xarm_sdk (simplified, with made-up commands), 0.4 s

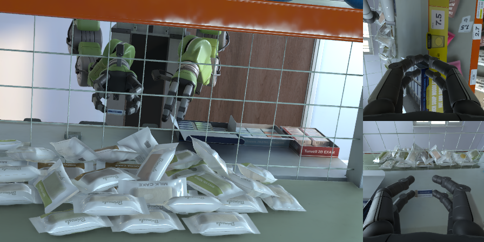R 704 -15 941, 96 12 -26, 13 -99 2, 35, tips 18 -25 146, 18 26 146, -18 27 147, -18 -27 147. L 584 116 886, 81 -16 -57, -58 -7 -81, 0, tips 18 6 147, 18 -8 147, -18 -13 147, -18 12 147. Camera 2068 134 1306, -96 0 -28, -3 99 10
right.set_servo_cartesian([703.5, -14.6, 941.0, 175.3, -75.0, 12.2])
right.set_gripper_position(238)
right.move_thumb(18.4, -25.4, 146.4)
right.move_index(18.4, 25.9, 146.3)
right.move_middle(-18.4, 27.3, 146.8)
right.move_ring(-18.4, -27.2, 146.8)
left.set_servo_cartesian([584.3, 116.1, 885.6, -125.0, -8.7, -95.2])
left.set_gripper_position(0)
left.move_thumb(18.4, 5.9, 147.2)
left.move_index(18.4, -7.5, 147.1)
left.move_middle(-18.4, -13.3, 147.0)
left.move_ring(-18.4, 11.8, 146.6)

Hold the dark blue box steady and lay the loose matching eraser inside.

right.set_servo_cartesian([716.4, 35.8, 958.6, 40.0, -84.0, 154.1])
right.set_gripper_position(241)
right.move_thumb(18.4, -25.7, 146.5)
right.move_index(18.4, 26.5, 146.1)
right.move_middle(-18.4, 21.3, 145.8)
right.move_ring(-18.4, -20.2, 145.8)
left.set_servo_cartesian([584.0, 115.7, 885.9, -124.9, -8.8, -95.2])
left.move_thumb(18.4, 1.8, 145.2)
left.move_index(18.4, -3.6, 144.1)
left.move_middle(-18.4, -6.6, 145.1)
left.move_ring(-18.4, 4.9, 144.3)
